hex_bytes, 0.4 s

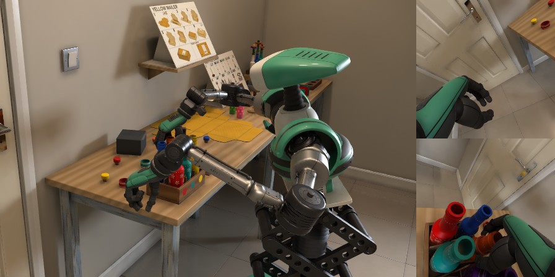R -109 668 1578, 0 100 -2, -93 -1 -37, 40, tips 15 19 125, 24 73 126, 6 73 125, -10 43 56, -22 41 51. L -143 629 1090, 0 100 -1, 94 0 -34, 13, tips 15 -33 124, 24 -61 125, 6 -61 125, -10 -40 66, -21 -40 59. Base. Camera 822, 2 36 93, 100 -5 0

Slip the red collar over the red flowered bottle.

7DF86F4EB8048027C86A58007B180180086F80080186F8008027DD8667F97EF849800800800800800800DE1800800800800800800800800800800800800800800800800800800
